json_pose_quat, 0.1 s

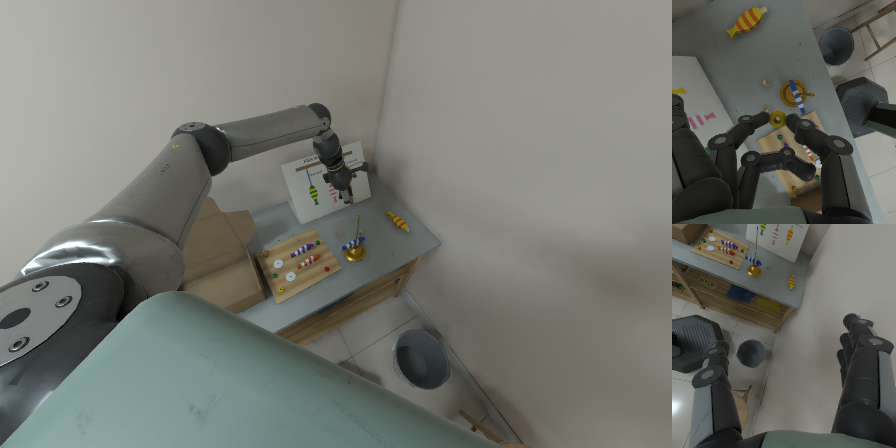R 413 -467 549, 50 58 -65, 87 -35 35, 126, tips 0 -75 145, 23 74 147, 0 74 147, -23 74 147. L 672 203 308, 14 -31 -94, -93 -37 -1, 17, tips 0 11 144, 23 -103 128, 0 -24 147, -23 22 97. Base. Head 23 52. Camera 124 28 887, 57 24 -78, 39 -92 0
{"right": {"position": [0.413, -0.467, 0.549], "rotation": [0.079, -0.713, -0.563, -0.410], "gripper": 0.126, "thumb": [0.000, -0.075, 0.145], "index": [0.023, 0.074, 0.147], "middle": [0.000, 0.074, 0.147], "ring": [-0.023, 0.074, 0.147]}, "left": {"position": [0.672, 0.203, 0.308], "rotation": [0.091, 0.815, -0.553, 0.146], "gripper": 0.017, "thumb": [0.000, 0.011, 0.144], "index": [0.023, -0.103, 0.128], "middle": [0.000, -0.024, 0.147], "ring": [-0.023, 0.022, 0.097]}, "base": [0.000, 0.000, 0.000], "head": [0.399, 0.901]}

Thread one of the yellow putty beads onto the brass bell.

{"right": {"position": [0.414, -0.467, 0.549], "rotation": [0.079, -0.713, -0.564, -0.410]}, "left": {"position": [0.669, 0.200, 0.308], "rotation": [0.091, 0.816, -0.552, 0.146], "gripper": 0.003, "thumb": [0.000, 0.007, 0.142], "middle": [0.000, -0.018, 0.145]}}
